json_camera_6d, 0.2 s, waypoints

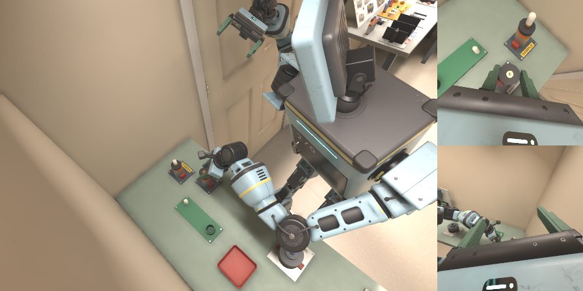R 54 -335 814, -53 75 -39, -81 -59 -4, 110. L -58 104 1009, -53 38 76, 20 -81 55, 43. Camera 1841, -8 -57 -82
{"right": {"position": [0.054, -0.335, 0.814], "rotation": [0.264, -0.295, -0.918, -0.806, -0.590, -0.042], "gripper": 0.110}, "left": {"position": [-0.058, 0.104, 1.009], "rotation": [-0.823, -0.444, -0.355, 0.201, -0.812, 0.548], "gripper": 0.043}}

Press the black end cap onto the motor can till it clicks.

{"right": {"position": [0.054, -0.335, 0.814], "rotation": [0.264, -0.295, -0.918, -0.806, -0.590, -0.042], "gripper": 0.110}, "left": {"position": [-0.057, 0.112, 1.021], "rotation": [-0.823, -0.444, -0.355, 0.202, -0.812, 0.548], "gripper": 0.033}}
